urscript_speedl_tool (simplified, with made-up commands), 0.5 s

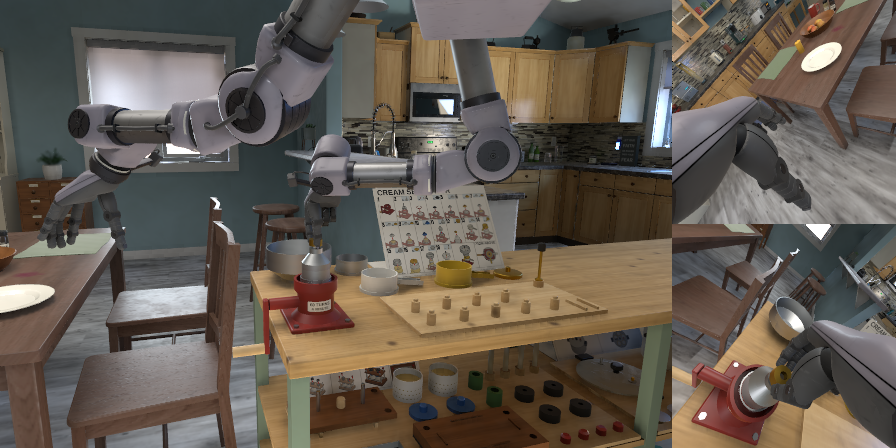R -48 241 1063, 0 100 -1, -23 1 97, 24, tips 14 27 124, 22 65 126, 5 67 125, -12 43 56, -28 40 51. L -442 195 830, 0 100 0, 97 0 -22, 96, tips 15 12 123, 26 -105 124, 5 -106 125, -16 -106 122, -40 -102 103. Base. Camera 1241, 0 19 98, 100 0 0

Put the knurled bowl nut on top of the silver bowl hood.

right: speedl(in_tool([-0.001, 0.002, 0.000, 0.00, 0.01, 1.89]), a=5)
right: rq_move(230)
right: set_thumb([-0.001, -0.007, 0.002])
right: set_index([0.000, 0.004, 0.001])
right: set_middle([0.000, 0.005, 0.003])
right: set_ring([0.000, 0.000, 0.000])
right: set_little([0.000, 0.000, 0.000])
left: speedl(in_tool([0.000, 0.000, 0.000, 0.00, 0.00, 0.00]), a=5)
left: rq_move(0)
left: set_thumb([0.000, 0.000, 0.000])
left: set_index([0.000, 0.000, 0.000])
left: set_middle([0.000, 0.000, 0.000])
left: set_ring([0.000, 0.000, 0.000])
left: set_little([0.000, 0.000, 0.000])
set_base([0.000, 0.000, 0.000])
